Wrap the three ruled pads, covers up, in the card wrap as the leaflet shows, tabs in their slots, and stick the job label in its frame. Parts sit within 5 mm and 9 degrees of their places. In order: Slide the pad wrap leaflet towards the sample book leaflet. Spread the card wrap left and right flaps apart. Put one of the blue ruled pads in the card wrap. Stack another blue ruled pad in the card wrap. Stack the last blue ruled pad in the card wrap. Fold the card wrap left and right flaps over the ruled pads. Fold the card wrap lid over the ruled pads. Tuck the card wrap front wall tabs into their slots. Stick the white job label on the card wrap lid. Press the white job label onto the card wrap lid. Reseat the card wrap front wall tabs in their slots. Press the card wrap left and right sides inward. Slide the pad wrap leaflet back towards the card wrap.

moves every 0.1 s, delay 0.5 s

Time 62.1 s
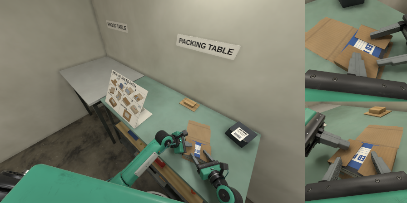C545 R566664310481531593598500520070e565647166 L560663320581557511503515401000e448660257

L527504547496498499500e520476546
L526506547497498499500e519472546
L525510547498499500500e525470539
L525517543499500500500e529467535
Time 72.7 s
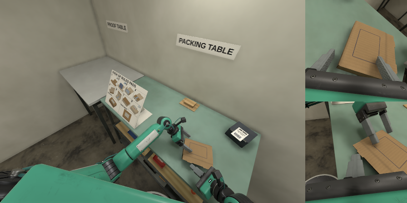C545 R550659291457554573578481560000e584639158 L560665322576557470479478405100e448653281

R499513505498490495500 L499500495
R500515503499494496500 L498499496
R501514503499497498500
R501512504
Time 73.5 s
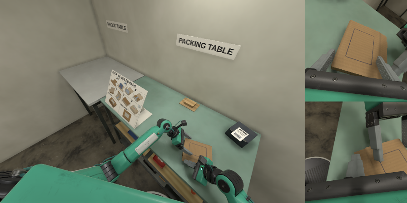C545 R546666298449567554552474581000e598647180 L559664318576558471476485404100e446654279

R502500505
R502499506 L499499498
R502499506 L499499498499500500500
R502499507
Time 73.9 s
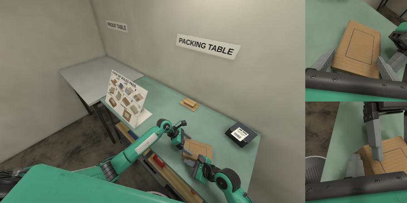C545 R546670300448567553552475582000e598648182 L559665318577558472476485404101e445654279

R502499507 L499500496
R502499507 Le502501496
R502500507 L498501495500501499500
L497502494501503499507
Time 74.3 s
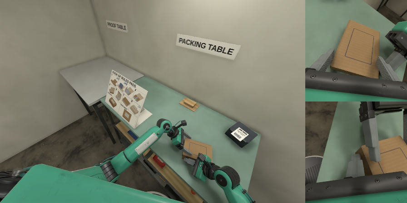C545 R547670302448567553551475582000e599648184 L559664319577558472476485404102e445654279

R502501506502501499500 L497502493502504499500
R502502506 L497502494502504499500
R502503506 L497503494501503500500
R502503506
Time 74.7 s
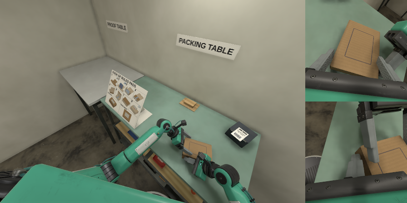C545 R547670303448568552551476583000e599649185 L559665319577558473477486404103e446655278

L498503494499502501500
R502503506
hold
L499502494
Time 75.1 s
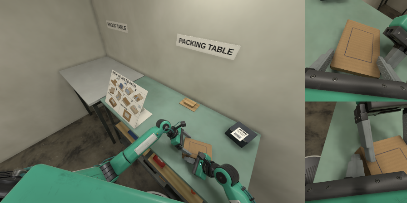C545 R548671304447567552551476583000e599649186 L559665319578557473473492404103e445655278

R501502503 L499501494497500501500
R500501500 L500500495495499502500
R499501497 L501498495494498502500
R498500495 L501497495494498502500
R498500494e501498496 L500497495496498502500
R498500496 L500498497497499501500
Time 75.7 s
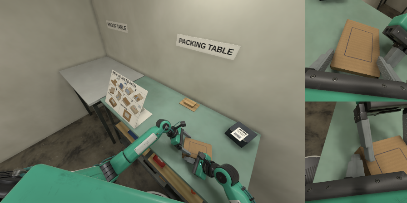C545 R548671304447567552551476583000e600649186 L559665320577557473472492404104e445655279

hold
hold
R499500499
hold
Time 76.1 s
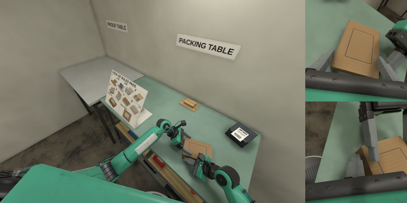C545 R547670302448567553551475582000e599648183 L559665319577557472476486404101e446655278

hold
hold
R499498500500499500500
R500497500500498500500
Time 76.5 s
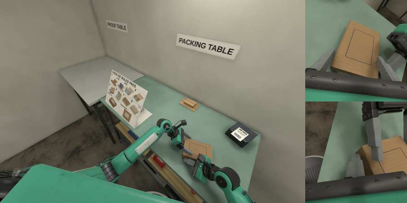C545 R547670301448567553551474582000e599648183 L559664319577557472477483404101e446655278

R500496501
R500496502
R500496503
R501497504
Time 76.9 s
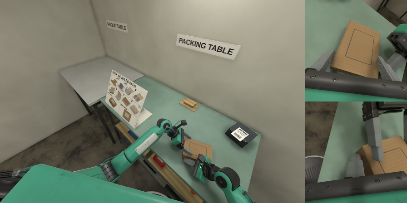C545 R547670301448567553551474582000e599648183 L559664319577557472477483404101e446655278

R501498504
R501499504
hold
hold
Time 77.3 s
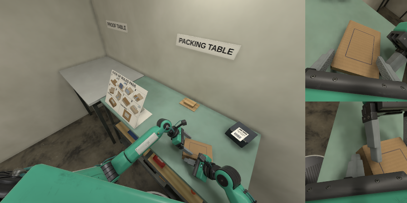C545 R547669301447567552550475583000e601648184 L559664319577557472477483404101e446655278

R499498500
hold
hold
R500499502 L498499498500500500500
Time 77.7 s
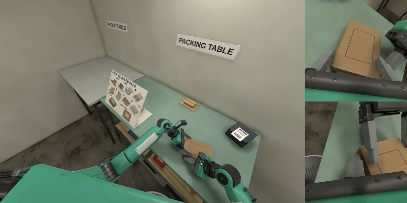C545 R548669303447567552550475583000e601648185 L559664319577557472477483404101e446655278

R500500503 L498500498501500500500
R500500504 L498500498
R500501504 L498501498501501499500
R501502504 L497502498502502499500
R501502503 L497502497503503499500
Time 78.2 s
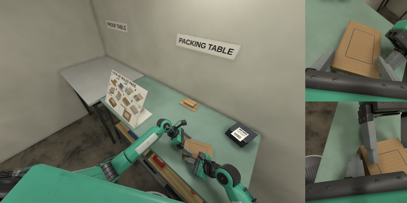C545 R548669303447567552550475583000e601648186 L559664319577557472477483404101e446655278

R501502503 L497503497503503499500
R501502504 L497503497502503499500
hold
hold
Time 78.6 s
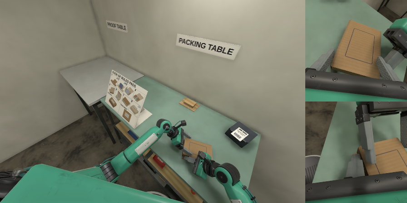C545 R548670304447568551549475583000e601649187 L559665319577557473476486404101e446655278

R501501499
R500501495
R498500490 L499502497500500501500
R496496485 L500502498499499502500
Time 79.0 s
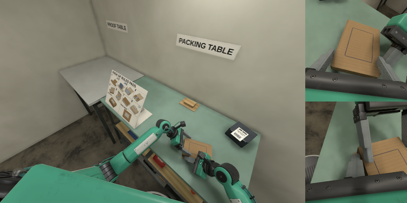C545 R548671305447567551549475584000e601649187 L559665319578557472472491404102e444655279

R499489480 L501502499497498502500
R504483476500501501500 L501500501495497502500
R516476476499504505500 L502497503495496502514
R529472480498507509500 L501492504497497502500e507499501
